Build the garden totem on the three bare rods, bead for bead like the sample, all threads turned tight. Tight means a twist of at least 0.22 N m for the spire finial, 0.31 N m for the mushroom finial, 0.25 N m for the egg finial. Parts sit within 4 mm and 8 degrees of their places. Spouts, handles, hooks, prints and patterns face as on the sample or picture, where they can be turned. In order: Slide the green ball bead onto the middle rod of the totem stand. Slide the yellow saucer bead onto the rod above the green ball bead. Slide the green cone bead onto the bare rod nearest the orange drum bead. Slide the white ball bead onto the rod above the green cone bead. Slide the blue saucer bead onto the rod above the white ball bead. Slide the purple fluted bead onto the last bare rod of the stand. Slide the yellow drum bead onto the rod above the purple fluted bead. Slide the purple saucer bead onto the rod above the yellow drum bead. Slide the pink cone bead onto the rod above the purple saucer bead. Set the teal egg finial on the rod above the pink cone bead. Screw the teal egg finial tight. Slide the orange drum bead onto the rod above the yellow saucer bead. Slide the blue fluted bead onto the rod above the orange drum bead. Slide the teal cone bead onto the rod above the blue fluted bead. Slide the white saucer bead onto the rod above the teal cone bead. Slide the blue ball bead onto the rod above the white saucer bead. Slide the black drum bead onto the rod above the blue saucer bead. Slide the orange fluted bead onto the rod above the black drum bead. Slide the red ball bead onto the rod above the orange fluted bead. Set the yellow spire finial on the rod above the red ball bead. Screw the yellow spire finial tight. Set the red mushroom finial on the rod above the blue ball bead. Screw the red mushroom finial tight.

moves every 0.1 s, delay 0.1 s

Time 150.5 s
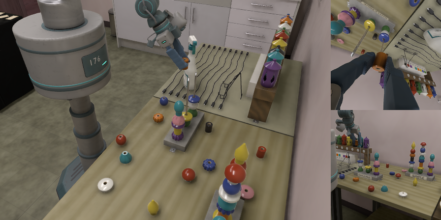C538 R524615468555583492521495598028e471470480

R506483458496502499500
R504491463497502500500
R503500475498501500500
R501507487
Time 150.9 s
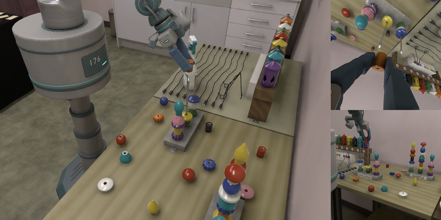C538 R526609451556582488523499597028e464466472

R500506495
hold
hold
hold
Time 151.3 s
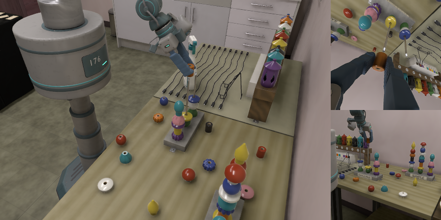C538 R526611449556582487523500597028e465468469

hold
hold
R499499501
hold
R499499501
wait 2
R498504501
R498509501
